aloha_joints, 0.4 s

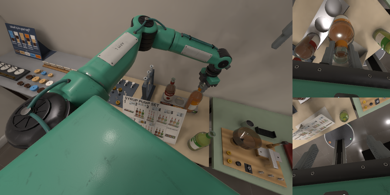R joints 137 33 -103 100 -50 97 -115, 486 -127 710, 0 0 -100, 0 -100 0, 110. L joints 95 11 -110 74 101 -73 15, 663 4 330, 0 -1 -100, -72 -69 1, 28. Torso joints 771. Base. Head 35 54. Camera 118 41 831, 47 33 -82, 57 -82 0
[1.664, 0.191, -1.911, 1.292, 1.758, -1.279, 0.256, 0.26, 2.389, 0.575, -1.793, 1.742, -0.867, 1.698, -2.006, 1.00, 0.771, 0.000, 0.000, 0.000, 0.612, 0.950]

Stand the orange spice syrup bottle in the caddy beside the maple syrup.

[1.650, 0.249, -1.887, 1.286, 1.736, -1.299, -0.228, 0.00, 2.389, 0.577, -1.795, 1.750, -0.868, 1.693, -2.003, 1.00, 0.773, 0.000, 0.000, 0.000, 0.612, 0.949]
